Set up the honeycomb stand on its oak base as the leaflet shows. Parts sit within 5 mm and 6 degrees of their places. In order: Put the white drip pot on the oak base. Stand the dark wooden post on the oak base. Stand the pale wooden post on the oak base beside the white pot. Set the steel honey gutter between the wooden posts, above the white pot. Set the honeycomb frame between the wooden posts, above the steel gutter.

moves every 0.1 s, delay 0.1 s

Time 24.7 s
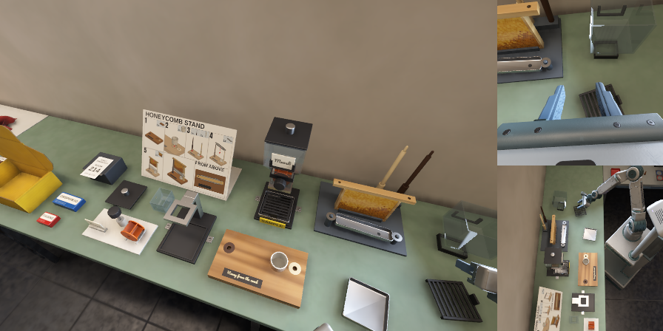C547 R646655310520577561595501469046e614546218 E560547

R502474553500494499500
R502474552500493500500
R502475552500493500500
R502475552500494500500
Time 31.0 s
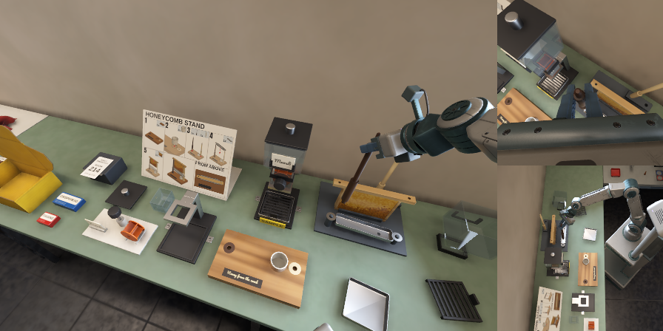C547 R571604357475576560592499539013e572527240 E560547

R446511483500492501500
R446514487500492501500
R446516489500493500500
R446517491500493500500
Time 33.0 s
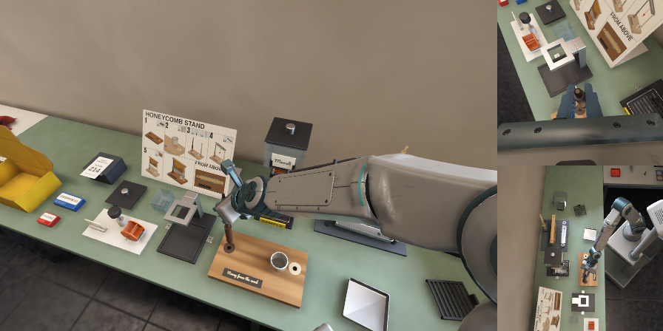C547 R482638340452576544568500574013e552535264 E560547

R501500500
hold
hold
R500500497
R499500494499500500500
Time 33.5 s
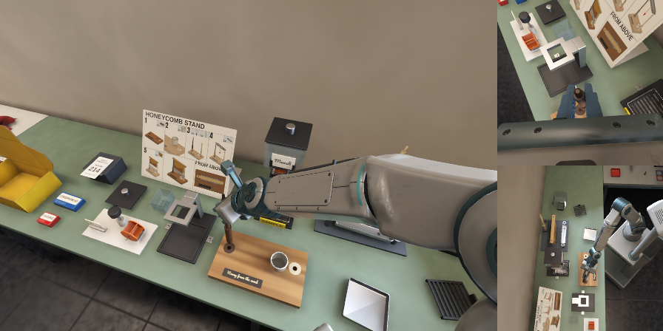C547 R482639340452576544568500574013e552535264 E560547

R499500493498500500500
R499500494498500500500
R500500496
hold
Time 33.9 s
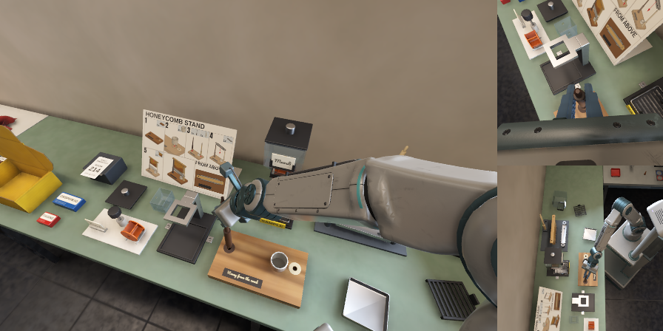C547 R482639338452577542568501574013e551534263 E560547

hold
R500500500
R500501500
R500502500
R501504500
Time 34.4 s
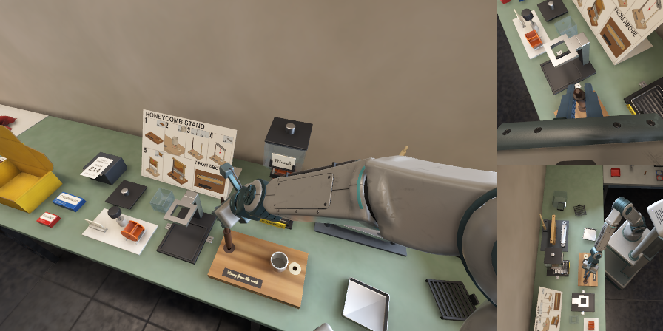C547 R482639338452577542568501574013e551534263 E560547

R501506500
R500506500
R500506499
R500506499
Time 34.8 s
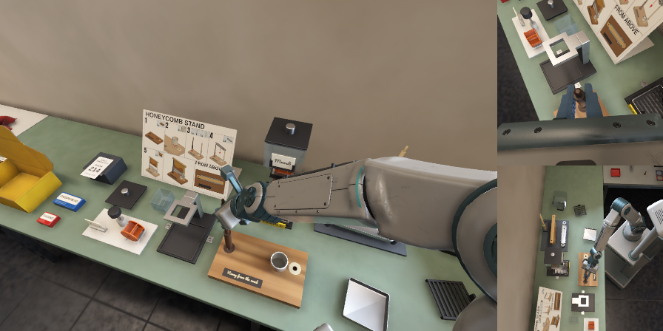C547 R482642338452577542568502574013e552536265 E560547

R500506500
R500506500
R500506500
R500506500
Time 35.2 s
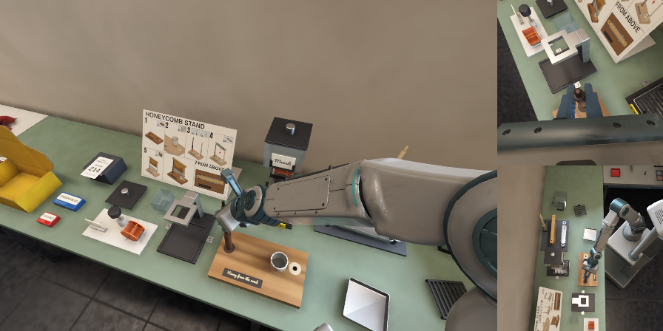C547 R482644338452577542568502574013e553537267 E560547

R501505500
R501505500
R500500500
hold
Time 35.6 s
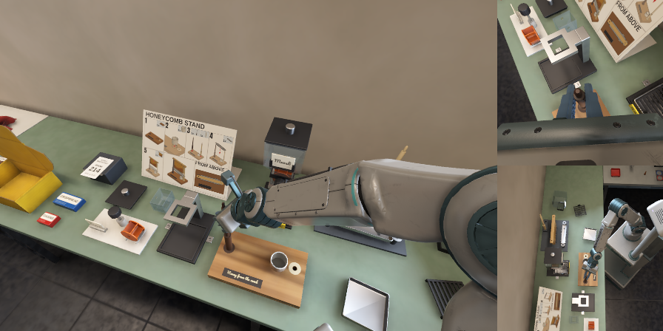C547 R482645338452577543568501574013e553538268 E560547

hold
hold
hold
hold
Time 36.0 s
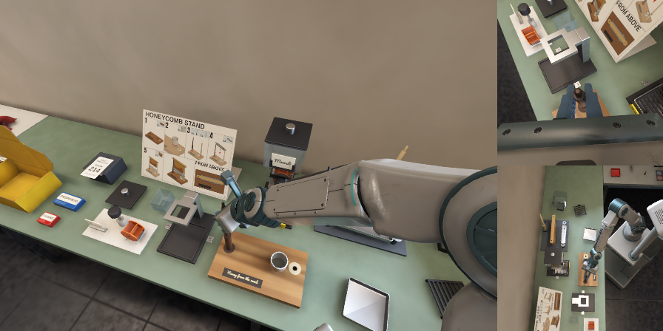C547 R482645338452577542568502574013e553537268 E560547

R500500500500500500533
hold
hold
hold
